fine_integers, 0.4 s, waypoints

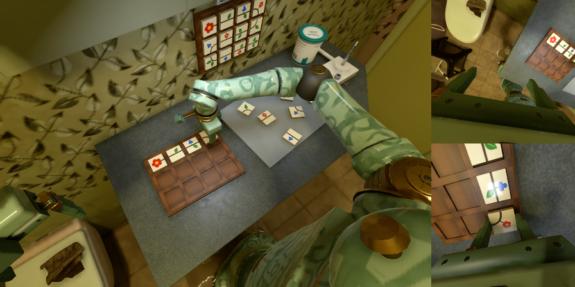R 530 -198 42, 1 0 -100, 95 -30 1, 51. L 464 238 319, 0 0 -100, 0 -100 0, 110. Base. Camera 244 69 682, 33 -35 -88, -74 -67 -1
53048,-19801,4207,25250,18564,31,5070,46420,23792,31949,-31414,-7,20,11000,0,0,0

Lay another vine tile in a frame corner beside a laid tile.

53068,-19800,3160,25184,18638,67,4775,46427,23717,31993,-31414,-7,9,11000,-6,5,6
